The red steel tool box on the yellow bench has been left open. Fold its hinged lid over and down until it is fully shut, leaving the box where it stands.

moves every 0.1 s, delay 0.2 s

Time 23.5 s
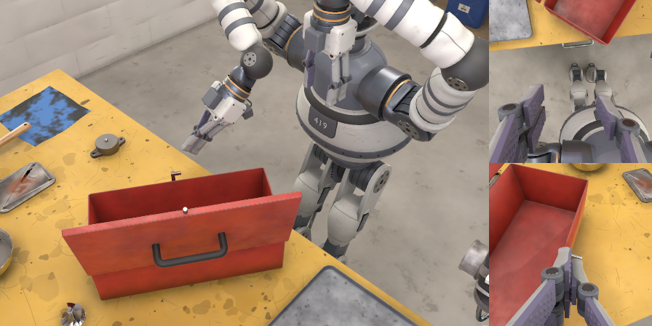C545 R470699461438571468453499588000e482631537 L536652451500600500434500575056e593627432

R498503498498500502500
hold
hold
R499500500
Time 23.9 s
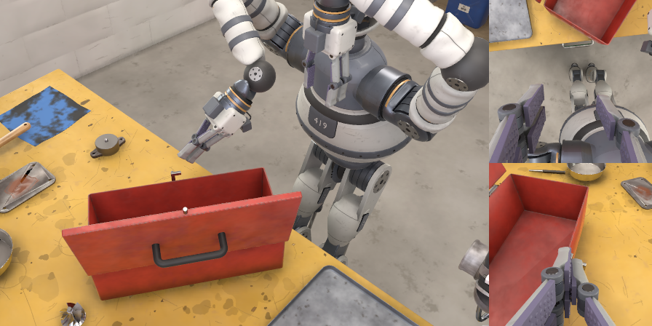C545 R468703459432564465455500589000e484632532 L536652451500600500434500575056e593627432

R492501496
R485502492
R483506491
R486510493
R490513496
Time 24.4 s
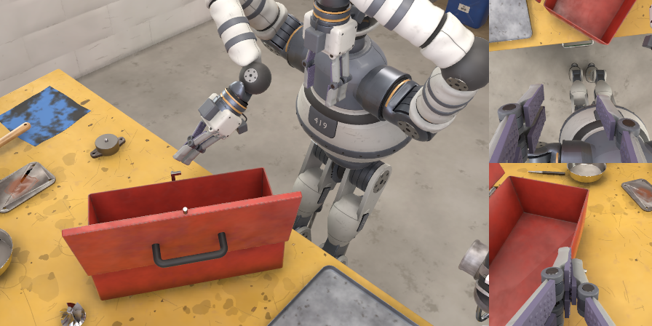C545 R465703457432564466455500589000e483633532 L536652451500600500434500575056e593627432

R495513499
R497513500
R495516499
R491517498
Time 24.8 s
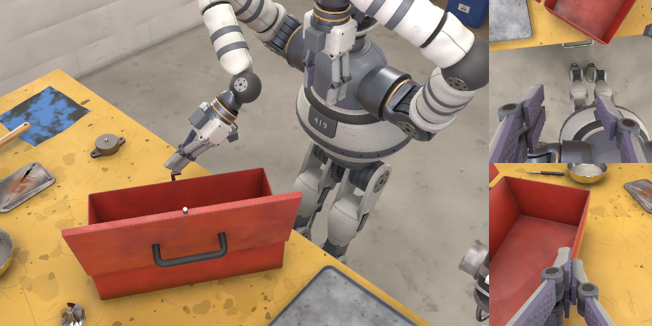C545 R460706455431564465455500589000e481635530 L537652452500600500434500575056e593627432

R488518498e490512495
R489518498
R494516499
R498513500
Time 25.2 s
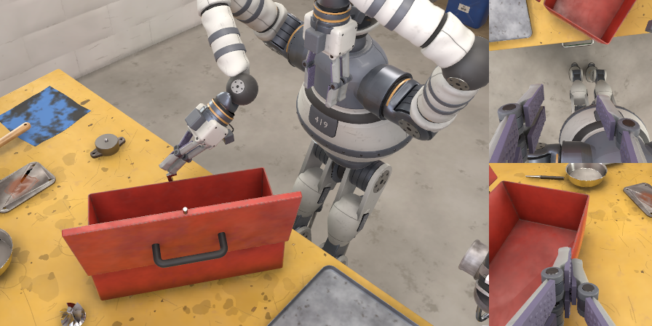C545 R457707455430562465455501589000e479636530 L536653452500600500434500575056e592627432

R501508501
R505499502
R508490505
R510484511
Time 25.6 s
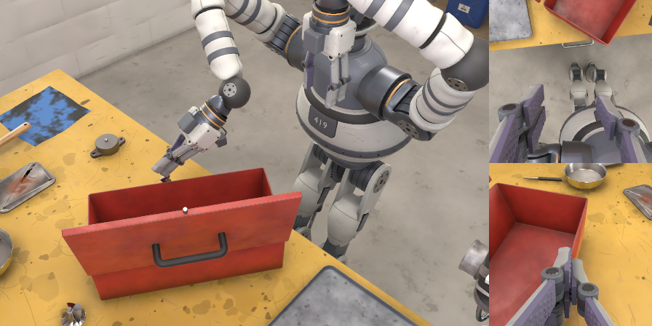C545 R454708454430562465455500589000e478638530 L536653451500600500434500575056e592627432

R510483516
R511489522
R510495525
R508498521
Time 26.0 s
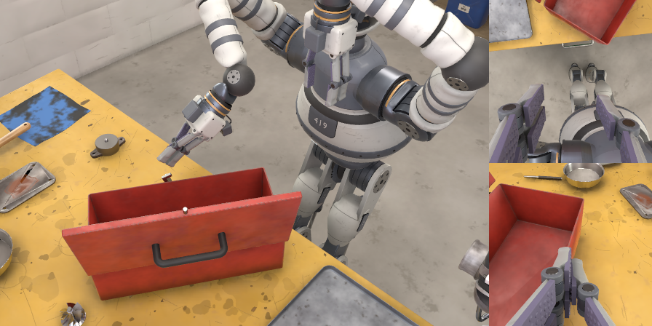C545 R458703458431564465455500589000e480634535 L537652452500600500434500575056e593627432

R505500514e498499510
R502501507
hold
R500501500
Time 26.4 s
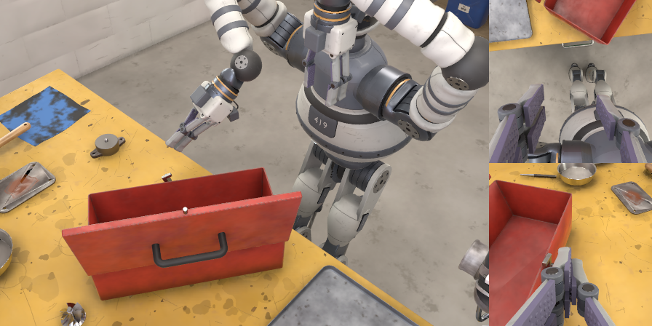C545 R461701467432564465455500589000e480631542 L536652452500600500434500575056e593627432

hold
hold
hold
hold
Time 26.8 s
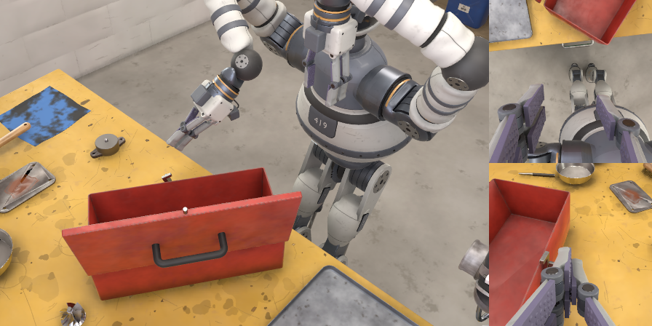C545 R461701468431564465455500589000e480631543 L536652452500600500434500575056e593627432

R500502500
hold
hold
hold
L499501500501500500500
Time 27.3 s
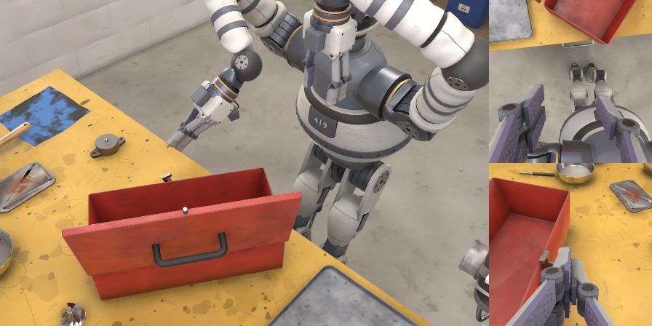C545 R461701468432564465455500589000e480631543 L536652451500600500434500575056e593627432

L497503502505501500500
L492505505512503499500e499503497
L486507507520505500500e497504495
L479506509528506503500e496508490
L471502507535504507500e495510488
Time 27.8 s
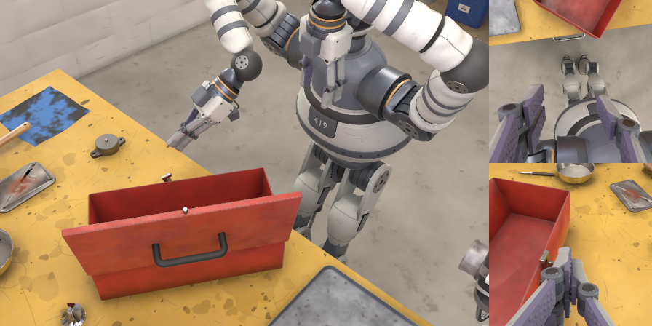C545 R461701468432564465455500589000e480631542 L534654453500599513436491576056e592627432

L462496501540500513500e494512485
L451488489541494520500e496514484
L443482471539487525500e496515484
L440480449534479529500e496516483
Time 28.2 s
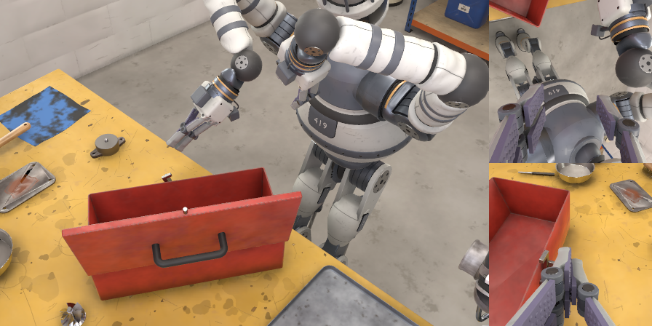C545 R461701468432564465455500589000e480631542 L520653455489578561444444561056e589631427

L441480426528472532500e500516485
L450486408520466530500e501516485
L463491397513463526500e502515486
R500500500 L477499394508462521500e505514488
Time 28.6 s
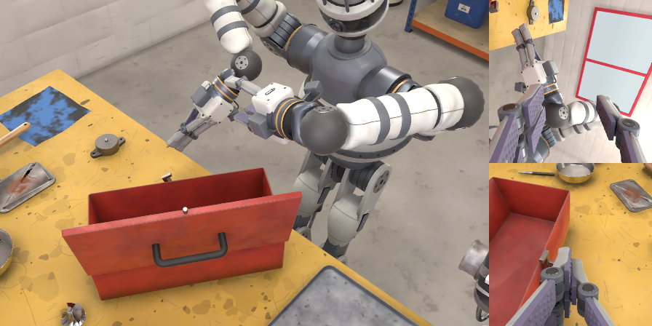C545 R461702468432564465455500589000e480631542 L495645430442530576467406511056e587638420

L490502402503465517500e504510491
L499507418501470511500e505508493
L503505438500477507500e504505495
L504503462499485504500e504503497
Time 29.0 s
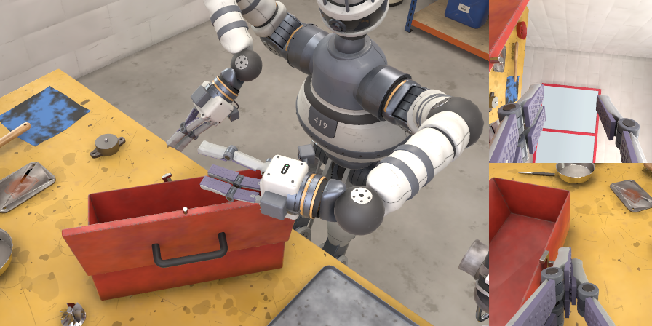C545 R461702467432564466455500589000e480631542 L487645387408502538495400492056e586644415

L502502483e502501499
hold
L500500500
R500500500
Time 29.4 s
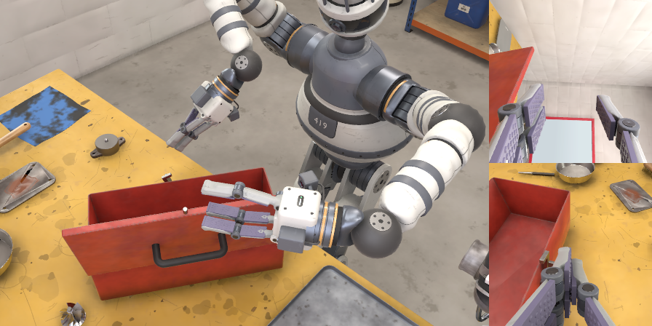C545 R461701467432564466455500589000e480631542 L489646373402497522501400493056e587646413

hold
hold
L500512498502501501500
L500526497503502501500
L500539495504504502500
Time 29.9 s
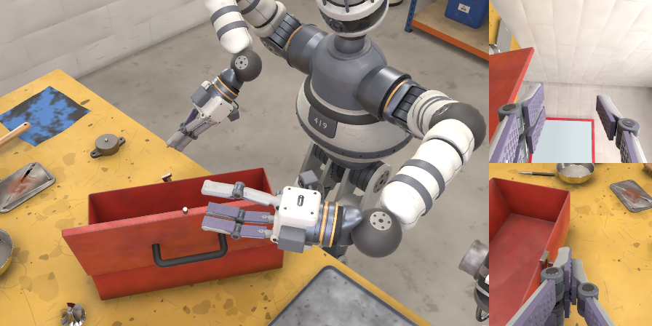C545 R461701467432564465455500589000e480631542 L489646373402497521501400493056e588646414

L500546495505505502500
L501552494506506502500
L501552495506506502500
L499553497506505502500
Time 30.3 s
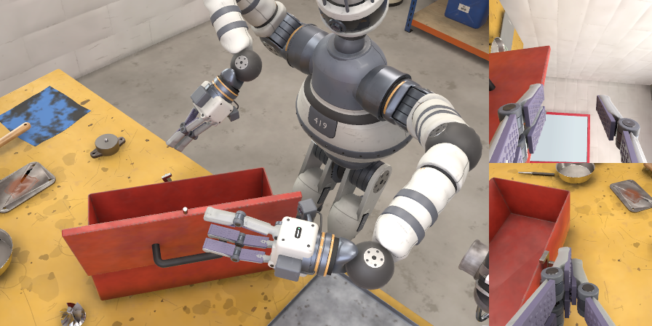C545 R461702467432564465455500589000e480632542 L489661372404493526503401487056e586655409

L497552499506505502500
L495549504504504502500
L492543508502502501500
L491531510
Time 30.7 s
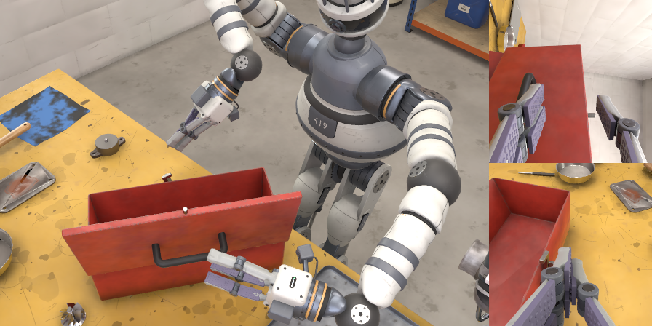C545 R461701468432564465455500589000e480631543 L488684370406488533505403477056e580672404

L492521510
L495510507
hold
L500500500
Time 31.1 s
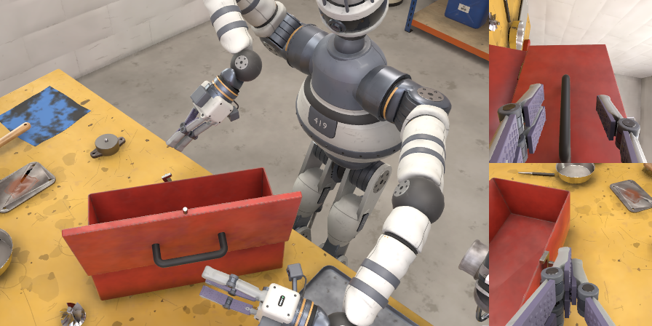C545 R461701467432564465455500589000e480631542 L485698374407486535506403476056e577681403

hold
L499500501
L493498508501500499500
L487495515e496488503
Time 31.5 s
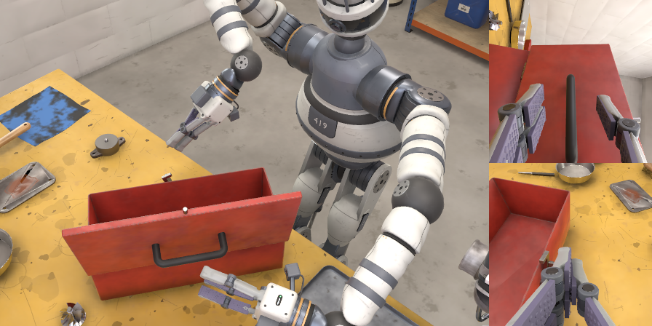C545 R461701467432564466455500589000e480631542 L485699375407486535506403476056e577681403

L484494518e494487504
L484495518500500500460
L489498513500500500460
L494497507500500500460
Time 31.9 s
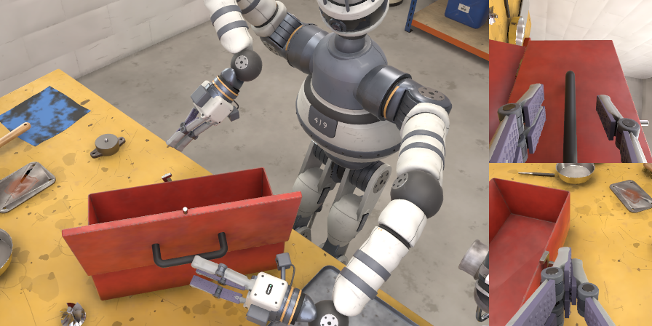C545 R461701467431564465455500589000e480631542 L480697380407486534505403475056e575676405

hold
L499500501500501500460
L500500500500501500471
L500501500
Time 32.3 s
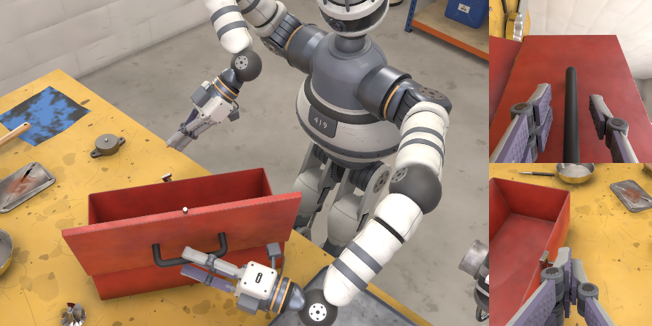C545 R461701467432564466455500589000e480631542 L477696384407486534505403475029e575675405

hold
hold
L499498503496500499500
L498495507491500498500
L498492512487500497500
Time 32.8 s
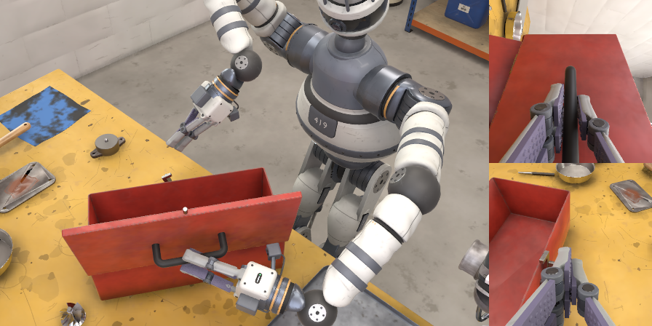C545 R461701467432564465455500589000e480631542 L476696384407486535505403475014e574675405

L497490515484500497500
L496491517483501497500
L496492518483501497500
L496493519482501496500
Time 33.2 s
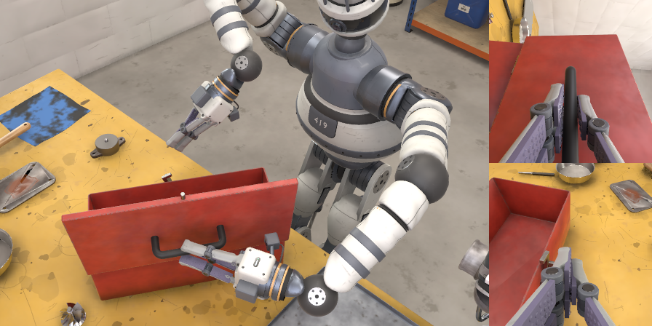C545 R461701467432564466455500589000e480631542 L476693387407496536501400493014e576667406

L496495519482501496500
L496497519482501496500
L496498518482501496500
L496500518482500496500
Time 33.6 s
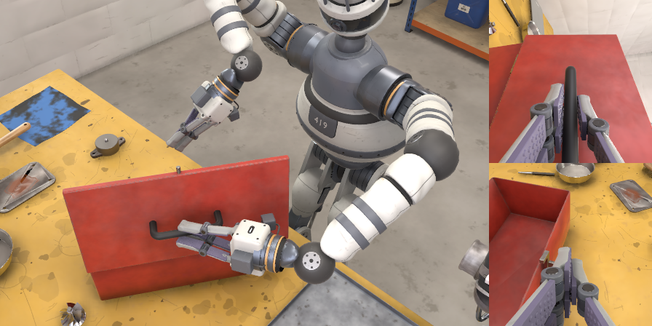C545 R461702468432564466455500589000e480631542 L474690395407511535495402519014e579656410

L496501518482500497500
L496502518482501496500
L496504518482501496500e498481514
L497505517482500496500
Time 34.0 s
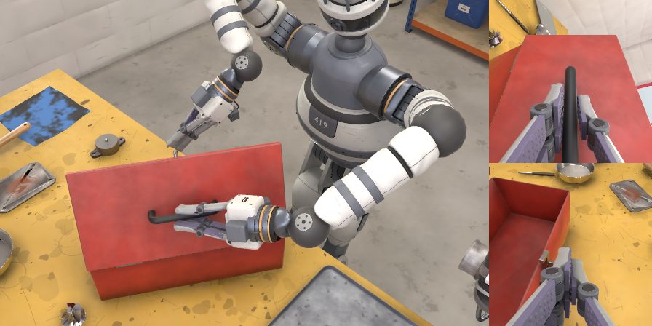C545 R461702468432564466455500589000e480631542 L472688403408526530490412546014e580647415

L497506516482500496500
L497507515483500496500
L497508515483500496500
L497510514482501496500
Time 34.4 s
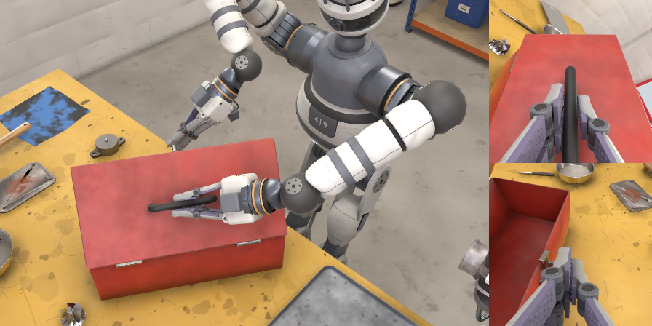C545 R461702468432564466455500589000e480631542 L471690412410538521485429568014e580639421

L497511514482501497500
L498511513482500497500
L498512511483500497500
L498513510484500496500
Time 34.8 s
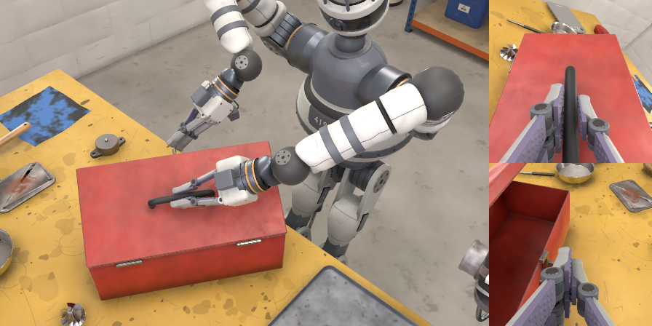C545 R461701468432564466455500589000e480631542 L469693418412547511483448584014e579636424

L499513509484500497500
L499512508486500497500
L499511506487500497500
L500509505489500498500
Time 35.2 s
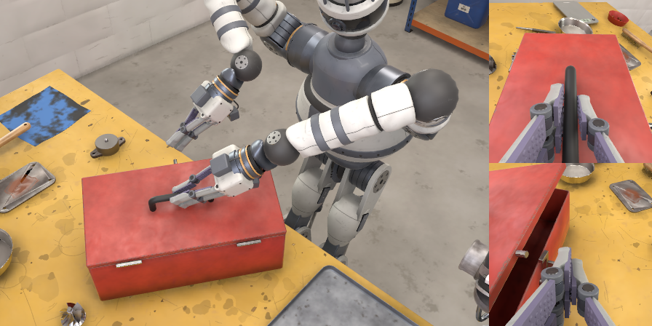C545 R461701468432564465455500589000e480631542 L468699425416553496480476595014e577638424

L500508504491500499500e494505498
L500506503493501499500e496503499
L500505502495500499526
L501502501497500499500
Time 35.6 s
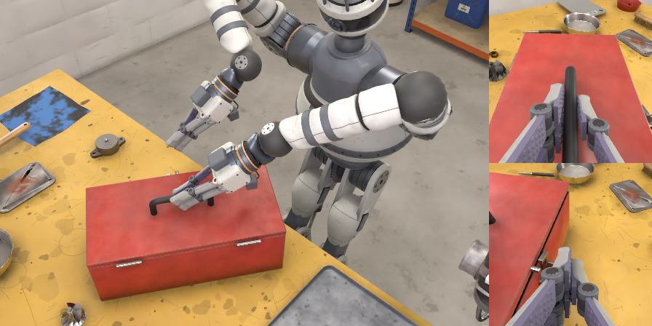C545 R461701467432564465455500589000e480631542 L467703428418555486479495598014e573639425

L501503501498500499500
hold
L499501500
hold
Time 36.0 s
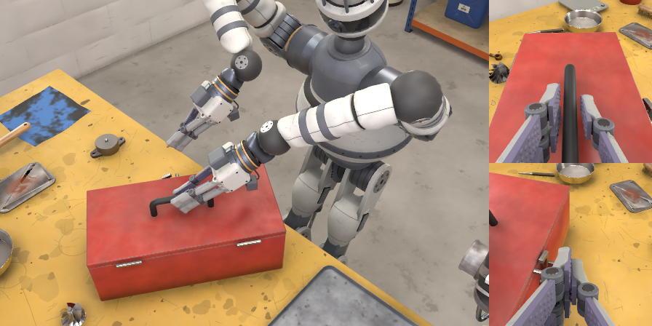C545 R461701467432564465455500589000e480632543 L467705429418555483480501598031e571639425

hold
hold
hold
R498501492 L500500500
R496502484
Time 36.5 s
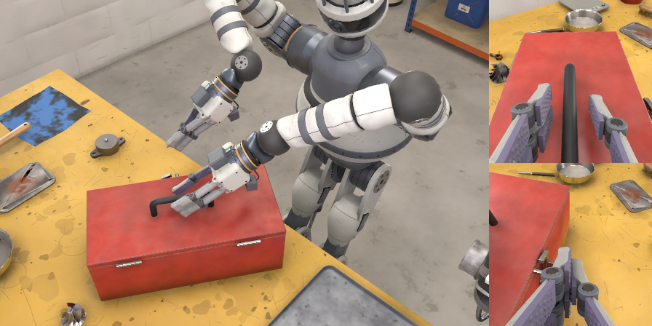C545 R461701467432564465455500589000e480632543 L467705429418555482480501598040e571639426

R494503479
R494504478
R495503480
R495503483
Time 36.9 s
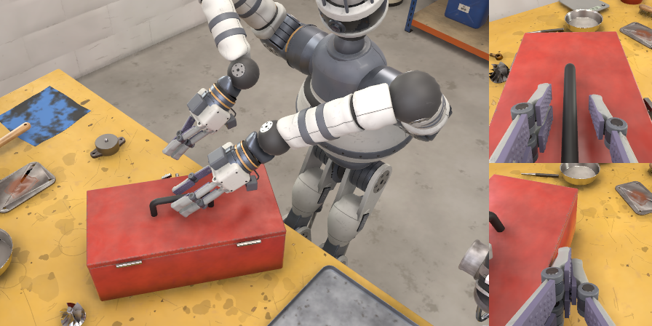C545 R459702460432565466455500589000e480633537 L467705429418555482480501598040e571639426

R490507489
R487512494
R490513498
R497512500
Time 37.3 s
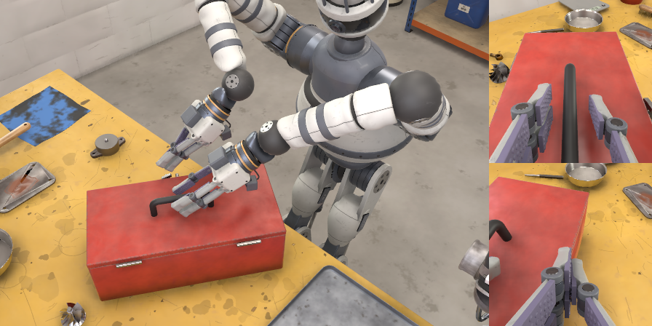C545 R456705454432565466455500589000e480635531 L467705429418555482480501598040e571639426

R504508501
R509507502
R513509503
R515512503
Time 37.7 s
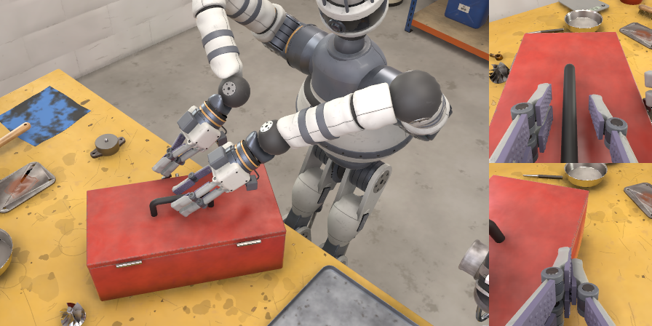C545 R454708454431563465455500590000e479637530 L467705429418555482480501598040e571639426

R514514503
R512517502
R498501499500500500510 L499501499
R499501499500500500505 L499500499
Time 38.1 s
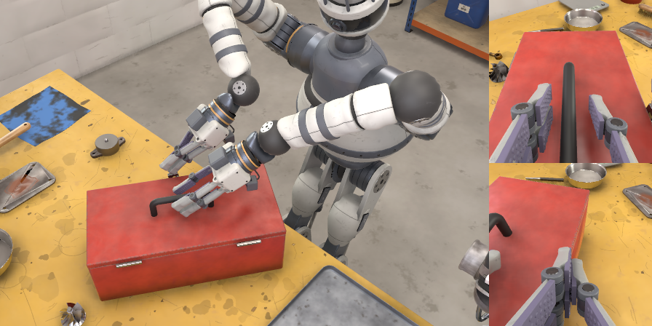C545 R458707455429561465456501590000e481636529 L468705429418555483480501598040e571639425

hold
hold
hold
hold
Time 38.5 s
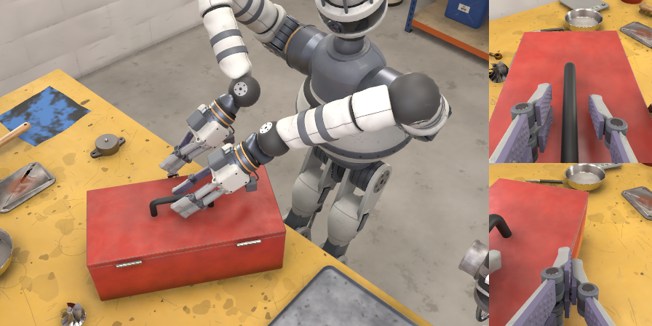C545 R458707455428560465456500590000e481635529 L467706429418555482480501598040e571639425

R500501500
hold
R498501500502500497500
R497502500503499495500
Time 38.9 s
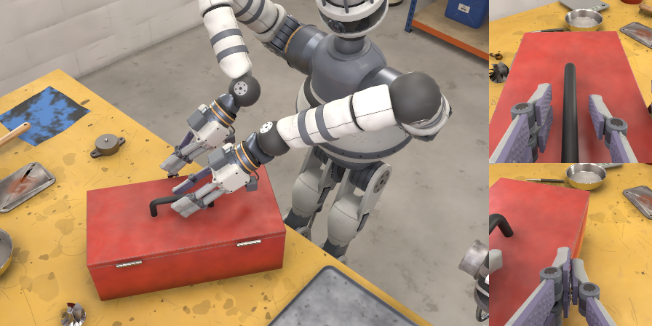C545 R458707454429560464456501590000e481635529 L467705429418555482480501598040e571639425

R497505500502499496500
R499508500
R502510501
R504512502
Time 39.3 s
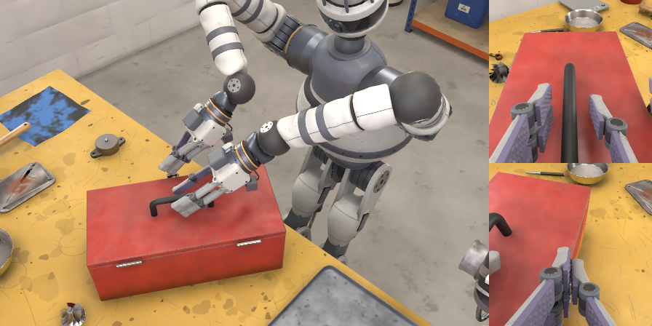C545 R457707454432564465455501589000e480636530 L467705429418555482480501598040e571639425

R506512502
R507513503
R508513503
R508513503
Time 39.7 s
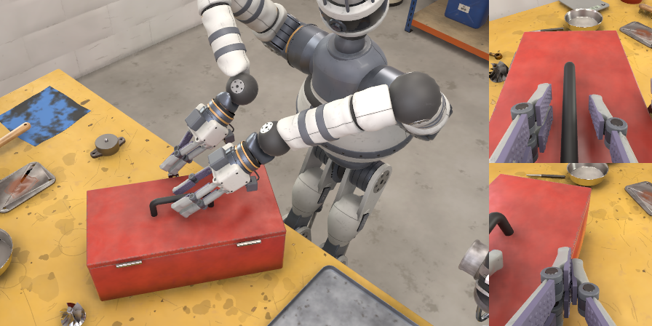C545 R458707454431563464455501589000e481635529 L467706429418555483480501598040e570639425

R507511503
R499500500500500500500 L499500500
hold
R498501499 L500499500
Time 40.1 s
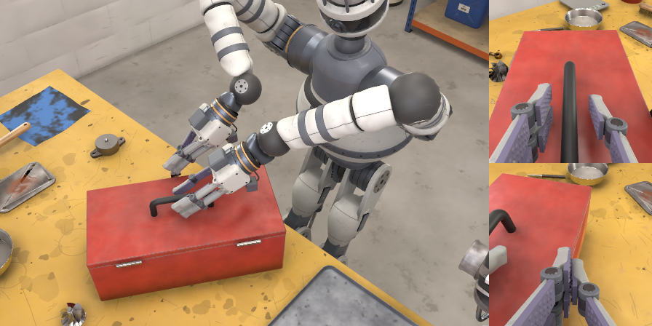C545 R460707455431562464455501589000e482635529 L467706429418555483480501598040e570639425

hold
hold
R500499500 L500500499
R503489502501500498500 L502491500
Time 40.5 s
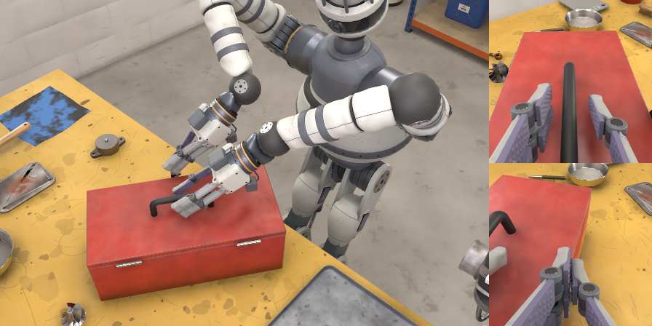C545 R460706454430562464455501589000e482635529 L467706429418555482480501598040e571639425

R508478505501500496540 L506481501500500500540
R516471512501500494540 L511472499500500500540
R522470518501500493540e498492527 L515469495500500499540
R527473524502500493540e488501527 L519469489500500499540
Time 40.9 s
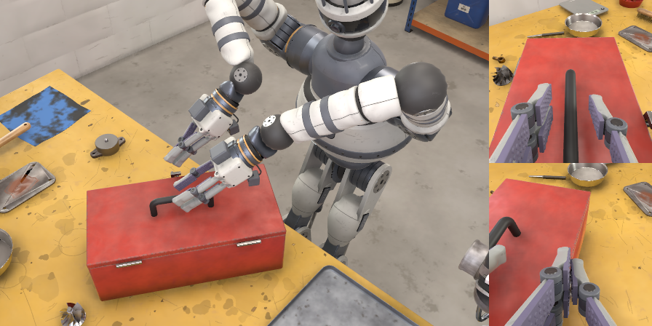C545 R462700456433565465455502589000e483632533 L469700429418555483480501598040e573636428

R529479527502500493540e482508522 L521474484500500499540e523478526
R528484526502501493540e486508517 L520480481500500500540e524490509
R525486523502501494540e491505513 L517483481500499500540e526501490
R520490518502501495540e493505508 L515489485501499499540e523508481
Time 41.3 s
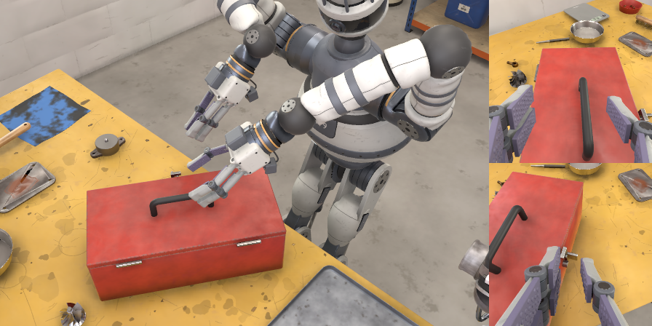C545 R474688467440572465455505589034e479631544 L478687424418555483480501598080e583625438

R513493513501501497540e497502505 L510493490e518510481
R506498507501501498540 L505498495e509507488
R502499502501500499540 Le503502496
R500500500501500500540
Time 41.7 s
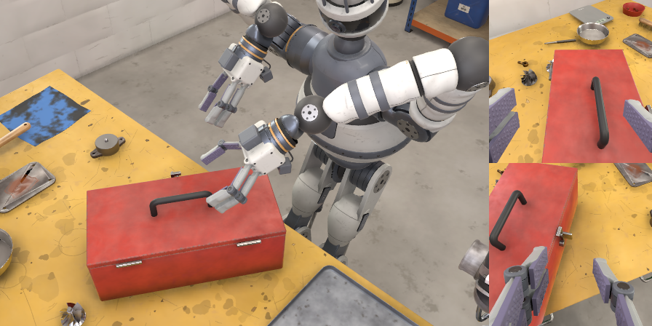C545 R482684474444576467456507589059e476633549 L483682418419555483479501598117e593627432

R499502500500500500531 L499502500500500500500
hold
hold
R500500500
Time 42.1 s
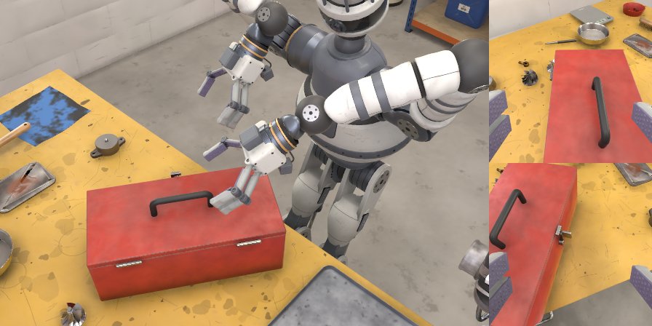C545 R482684474445576467456507589119e477633549 L483682418419555483479501598120e594627432

hold
hold
hold
hold
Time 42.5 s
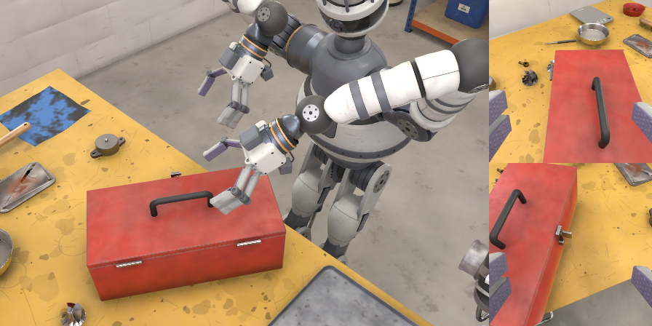C545 R482684474445576467456507589119e476633549 L483682418419555483479501598120e594627432

hold
hold
hold
hold
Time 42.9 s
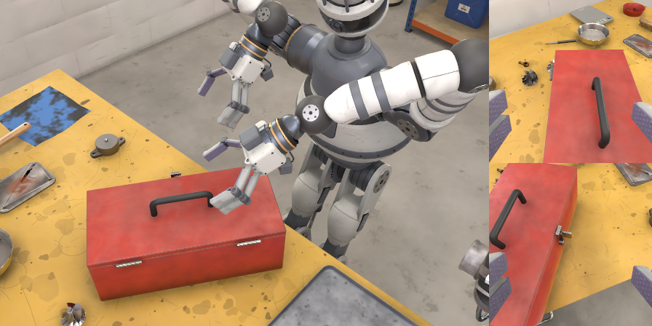C545 R482684474445576467456507589119e477633549 L483682418419555483479501598120e594627432

done
